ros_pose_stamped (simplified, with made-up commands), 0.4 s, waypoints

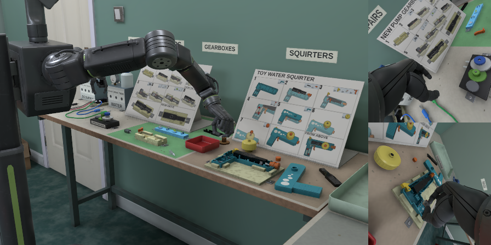R 532 -420 886, -29 -12 -95, 38 -92 0, 1, tips 15 28 90, 16 46 91, 5 37 54, -9 35 48, -18 34 44. L 395 337 937, 0 0 -100, -97 25 0, 20, tips 13 -17 104, 13 -62 105, 5 -37 62, -8 -34 55, -18 -33 50. Base. Camera -288 -1392 1323, 54 79 -29, 83 -56 -1
right_pose: {position: {x: 0.5321, y: -0.4203, z: 0.8862}, orientation: {x: 0.969, y: 0.192, z: -0.155, w: 0.029}}
right_gripper: {position: 0.0012}
right_thumb: {thumb_x: 0.0152, thumb_y: 0.0281, thumb_z: 0.0905}
right_index: {index_x: 0.0162, index_y: 0.0464, index_z: 0.0914}
right_middle: {middle_x: 0.0052, middle_y: 0.0374, middle_z: 0.0540}
right_ring: {ring_x: -0.0088, ring_y: 0.0350, ring_z: 0.0481}
right_little: {little_x: -0.0180, little_y: 0.0343, little_z: 0.0440}
left_pose: {position: {x: 0.3951, y: 0.3371, z: 0.9372}, orientation: {x: -0.612, y: 0.791, z: 0.002, w: 0.000}}
left_gripper: {position: 0.0200}
left_thumb: {thumb_x: 0.0128, thumb_y: -0.0167, thumb_z: 0.1042}
left_index: {index_x: 0.0131, index_y: -0.0620, index_z: 0.1053}
left_middle: {middle_x: 0.0053, middle_y: -0.0366, middle_z: 0.0624}
left_ring: {ring_x: -0.0084, ring_y: -0.0335, ring_z: 0.0554}
left_little: {little_x: -0.0176, little_y: -0.0331, little_z: 0.0497}
base: {forward: 0.0000, left: 0.0000, turn_left: 0.000}

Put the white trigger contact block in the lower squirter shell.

right_pose: {position: {x: 0.5392, y: -0.4622, z: 0.8569}, orientation: {x: 0.985, y: 0.079, z: -0.155, w: 0.013}}
right_gripper: {position: 0.0005}
right_thumb: {thumb_x: 0.0151, thumb_y: 0.0319, thumb_z: 0.0885}
right_index: {index_x: 0.0168, index_y: 0.0420, index_z: 0.0888}
right_middle: {middle_x: 0.0052, middle_y: 0.0369, middle_z: 0.0546}
right_ring: {ring_x: -0.0086, ring_y: 0.0349, ring_z: 0.0483}
right_little: {little_x: -0.0172, little_y: 0.0337, little_z: 0.0447}
left_pose: {position: {x: 0.3952, y: 0.3373, z: 0.9371}, orientation: {x: -0.611, y: 0.791, z: 0.002, w: 0.000}}
left_thumb: {thumb_x: 0.0129, thumb_y: -0.0171, thumb_z: 0.1042}
left_index: {index_x: 0.0131, index_y: -0.0612, index_z: 0.1053}
left_middle: {middle_x: 0.0053, middle_y: -0.0366, middle_z: 0.0625}
left_little: {little_x: -0.0182, little_y: -0.0332, little_z: 0.0490}
base: {forward: 0.0000, left: -0.0001, turn_left: 0.000}
